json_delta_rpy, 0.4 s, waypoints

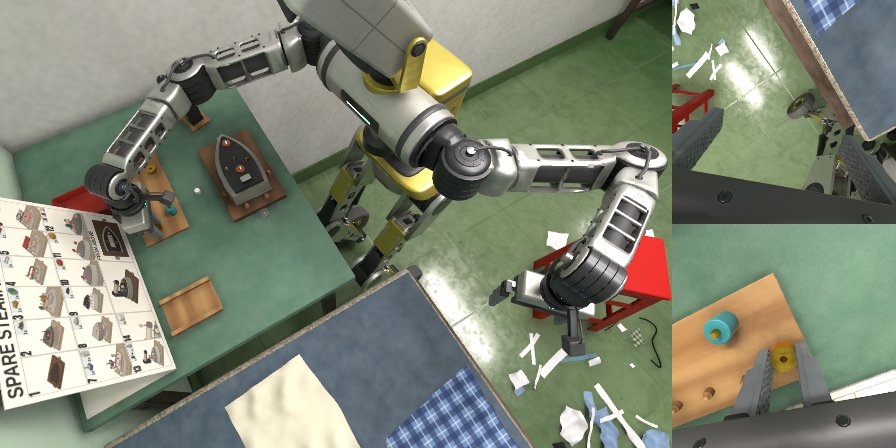R 584 -187 34, 0 0 -100, 33 94 0, 23. L 90 479 147, 0 0 -100, 57 -82 0, 110. Base. Camera 463 395 863, -25 -35 -90, -79 61 -1

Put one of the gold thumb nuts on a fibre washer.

{"right": {"position": {"x": -42.9, "y": -12.5, "z": 39.9}, "rotation": {"roll": 0.0, "pitch": -0.1, "yaw": 3.8}, "grip": 0.00}, "left": {"position": {"x": -0.1, "y": 0.0, "z": 0.0}}}
